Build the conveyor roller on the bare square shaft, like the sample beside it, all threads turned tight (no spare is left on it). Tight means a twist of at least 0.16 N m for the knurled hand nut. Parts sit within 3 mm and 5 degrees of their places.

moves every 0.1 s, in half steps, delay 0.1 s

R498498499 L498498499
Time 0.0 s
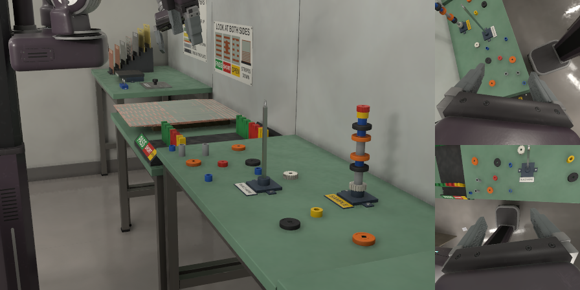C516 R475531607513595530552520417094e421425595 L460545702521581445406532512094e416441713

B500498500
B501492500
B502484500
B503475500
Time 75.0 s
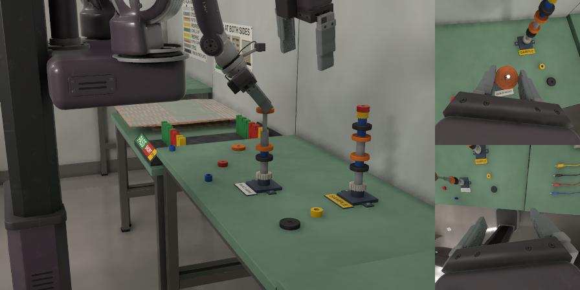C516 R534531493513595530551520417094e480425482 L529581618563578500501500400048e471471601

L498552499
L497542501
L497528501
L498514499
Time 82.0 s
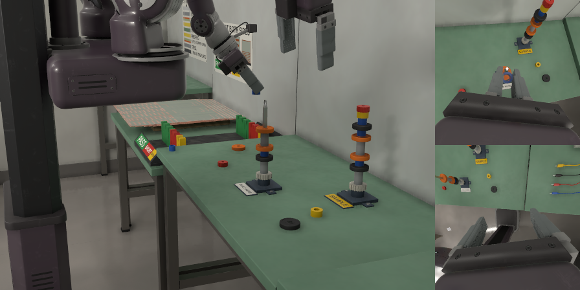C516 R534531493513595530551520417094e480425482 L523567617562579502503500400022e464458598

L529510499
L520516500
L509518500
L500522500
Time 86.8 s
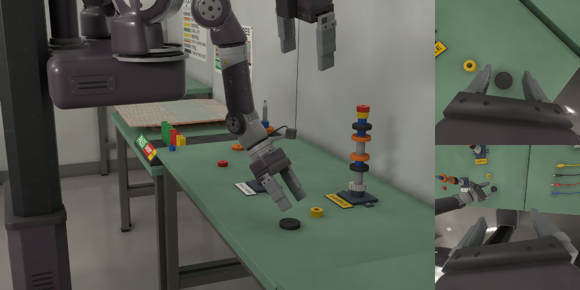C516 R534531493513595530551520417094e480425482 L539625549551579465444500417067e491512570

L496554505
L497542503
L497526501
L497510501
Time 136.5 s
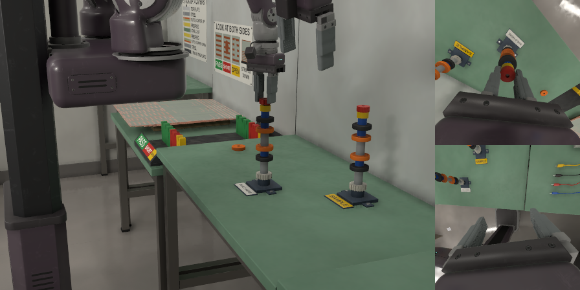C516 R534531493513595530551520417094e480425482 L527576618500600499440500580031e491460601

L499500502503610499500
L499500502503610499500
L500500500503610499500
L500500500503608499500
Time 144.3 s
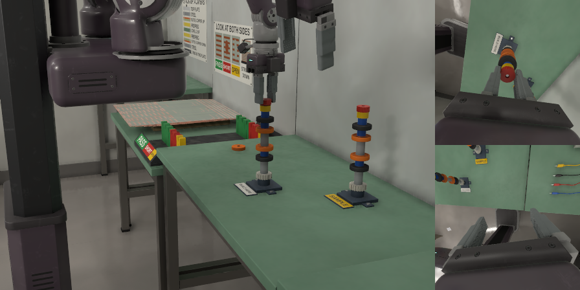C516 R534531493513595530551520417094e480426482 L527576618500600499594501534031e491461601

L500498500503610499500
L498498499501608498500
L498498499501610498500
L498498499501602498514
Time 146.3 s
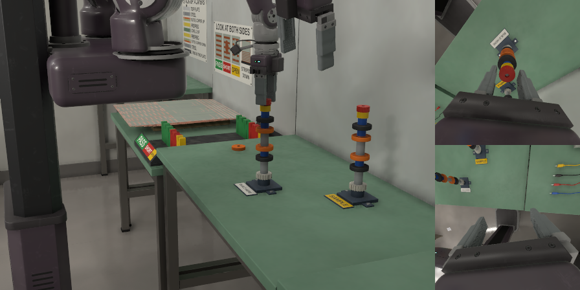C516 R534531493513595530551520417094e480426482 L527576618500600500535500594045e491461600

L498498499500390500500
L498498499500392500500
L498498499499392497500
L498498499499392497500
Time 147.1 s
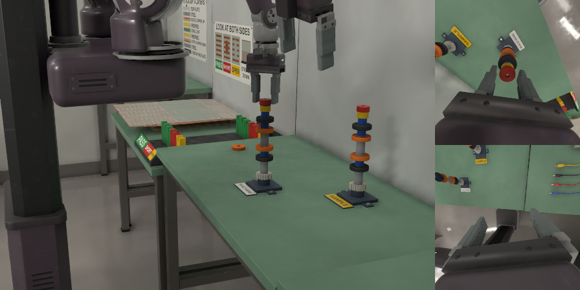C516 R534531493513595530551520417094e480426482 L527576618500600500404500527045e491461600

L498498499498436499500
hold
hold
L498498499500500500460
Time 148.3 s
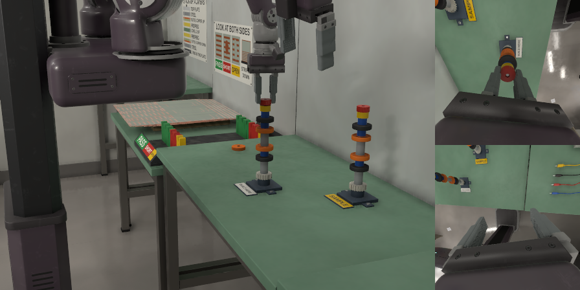C516 R534531493513595530551520417094e480426482 L527576618500600500401500489030e491461600

hold
hold
L498500499500538500500
L498500499500578500500
L498500499500592500500
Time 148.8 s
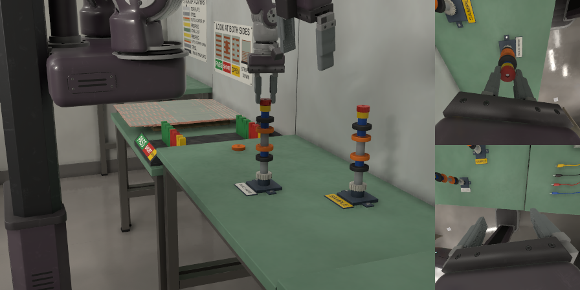C516 R534531493513595530551520417094e480426482 L527576618500600500400500509030e491461600

L498500499500594500500
L498500499502594501500
L498500499502592501500
L498500499500592500500
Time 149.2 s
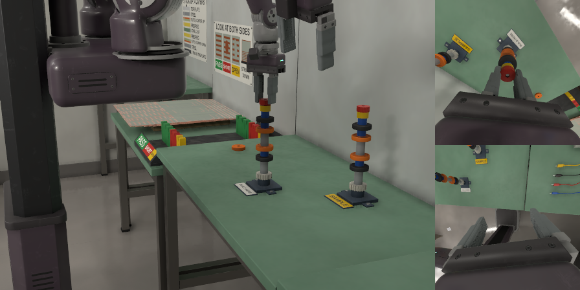C516 R534531493513595530551520417094e480426482 L527576618500600500430500572030e491461600

Re500502500 L498500499500594500500e506496502
L498500499502592501500
L498500499502592501500
L497500501502594501500
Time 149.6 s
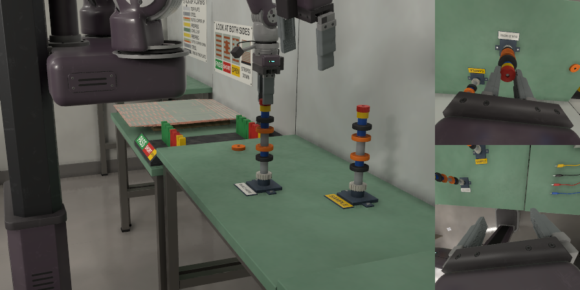C516 R534531493512595530551520417094e480426482 L527576618500600500493500600030e491461601

L497500501503590499500
L497500501503576499500
L497500501502562501500
L497500501502556501500
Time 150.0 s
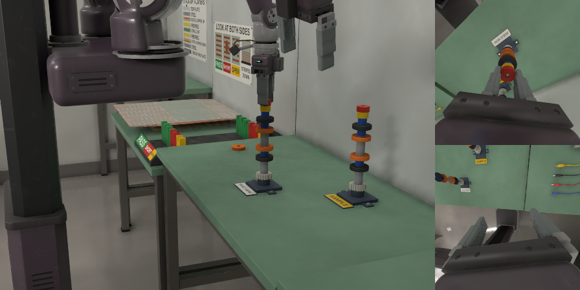C516 R534531493512595530551520417094e480426482 L527576618500600499552501585030e491461601

L497500501503554499500
L499498502503552499500
L499498502503552499500
L499498502501540498500
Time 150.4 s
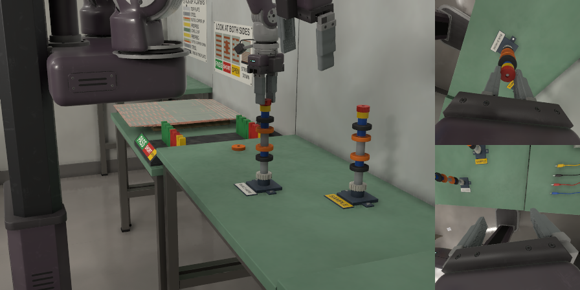C516 R534531493513595530551520417094e480426482 L527576618500600500581500558030e491461601

L499498502501526498500
L497498501500492500500
hold
hold
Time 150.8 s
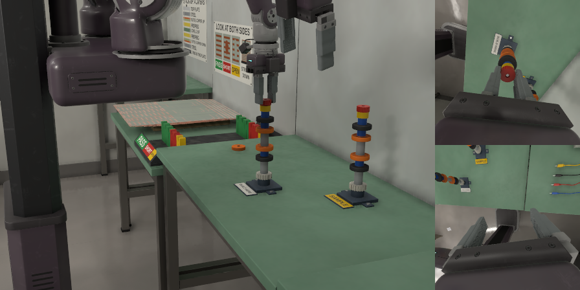C516 R534531493513595530551520417094e480426482 L527576618500600500586500550030e491461601

hold
hold
L498498499500498500530
L498496499500498500535
L498480499
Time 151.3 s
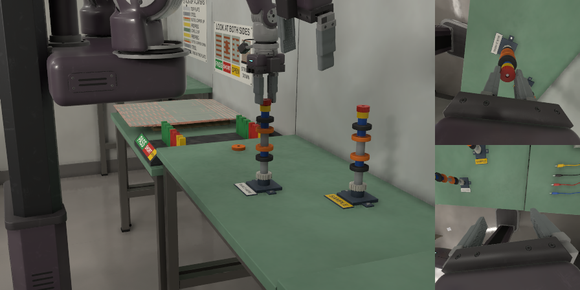C516 R534531493513595530551520417094e480426482 L527576618500600500586500551063e491461601

L494464498500500500512
L473454486
L448452473500500500509
L426468464
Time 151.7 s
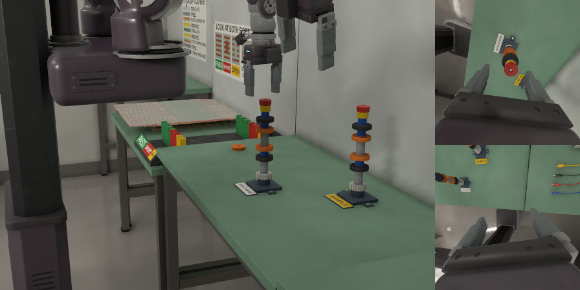C516 R534531493512595530551520417094e480426482 L522567615501600500586500551084e486452598

L412486456499500502507
L411494455
L416496457499500502503
L434498467
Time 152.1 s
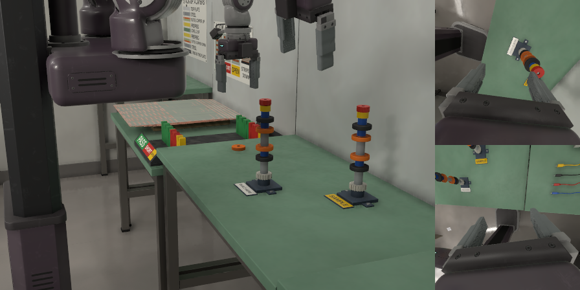C516 R534531493512595530551520417094e480426482 L504565606500600500586500551094e477444593

L455498478
L476500490
L491500496
hold
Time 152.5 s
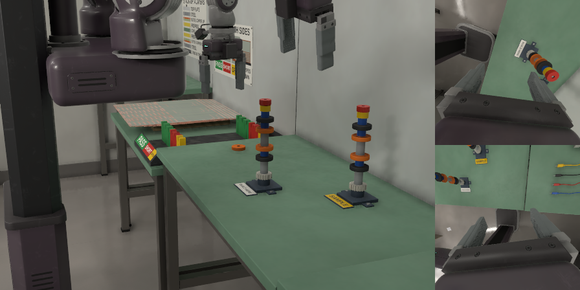C516 R534531493513595530551520417094e480426482 L498565603500600500586500551094e475442592

hold
hold
hold
hold
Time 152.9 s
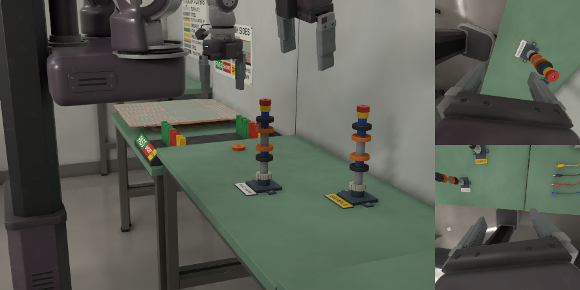C516 R534531493513595530551520417094e480426482 L498565603500600500586500551094e475442592

hold
hold
hold
hold
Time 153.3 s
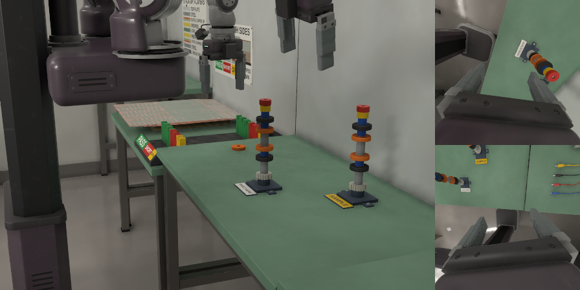C516 R534531493513595530551520417094e480426482 L498565603500600500586500551094e475442592

hold
hold
hold
hold
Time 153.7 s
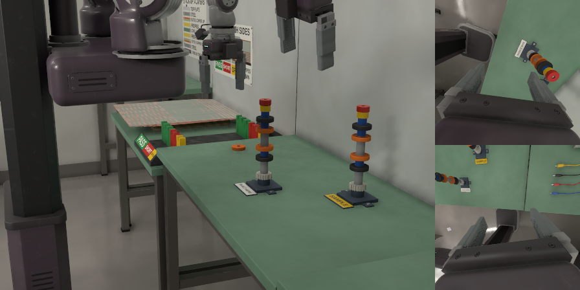C516 R534531493513595530551520417094e480426482 L498565603500600500586500551094e475442592

done
